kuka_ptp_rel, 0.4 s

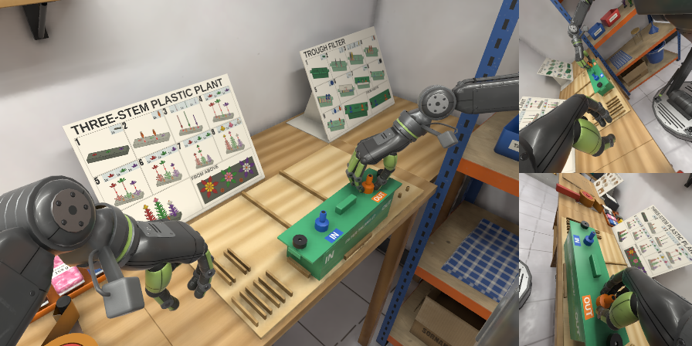R joints 104 82 -119 113 105 -42 -31, 409 -310 109, 0 0 -100, 61 79 0, 20, tips 15 31 123, 21 66 125, 4 67 125, -13 62 121, -28 65 110. L joints 87 64 -83 113 116 -67 -44, 388 182 201, -1 0 -100, -1 100 0, 20, tips 15 -30 124, 24 -64 126, 6 -65 126, -10 -40 66, -21 -39 60. Torso joints 457. Base. Camera 110 300 614, 59 -54 -60, -67 -74 0

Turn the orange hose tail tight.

R: PTP_REL {A1 0.14, A2 2.04, A3 -0.63, A4 6.98, A5 -23.24, A6 2.31, A7 34.02}
R: GRIP(3.9)
R: SET_thumb({thumb_x 0.1, thumb_y 1.0, thumb_z 0.3})
R: SET_index({index_x 0.7, index_y -2.8, index_z 0.2})
R: SET_middle({middle_x 0.0, middle_y -2.5, middle_z -0.8})
R: SET_ring({ring_x 1.0, ring_y -1.1, ring_z 0.0})
R: SET_little({little_x 1.0, little_y -2.1, little_z 0.0})
L: PTP_REL {A1 0.01, A2 -0.07, A3 -0.01, A4 -0.03, A5 -0.03, A6 0.00, A7 0.05}
L: GRIP(19.5)
